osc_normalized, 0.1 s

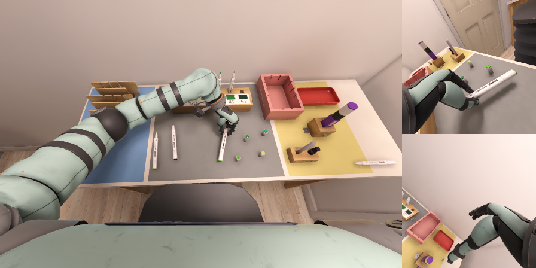R 421 -399 519, 0 0 -100, 100 0 0, 81, tips 13 -10 103, 18 89 104, 3 90 105. L 372 -93 47, -29 7 -96, 20 98 1, 3, tips 13 -27 105, 13 -49 106, 6 -36 58. Base. Head 0 57. Camera 123 -2 552, 43 0 -90, 0 -100 0

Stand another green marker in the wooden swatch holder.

[0.000, 0.000, 0.000, 0.000, 0.000, 0.000, -1.00, 0.000, 0.000, 0.000, 0.000, 0.000, 0.000, 0.000, 0.000, 0.000, 0.028, 0.011, 0.058, -0.008, -0.094, 0.001, 1.00, 0.003, -0.013, -0.005, 0.005, 0.019, -0.010, 0.000, 0.000, 0.000, 0.000, 0.000, 0.000, 0.000, 0.000]
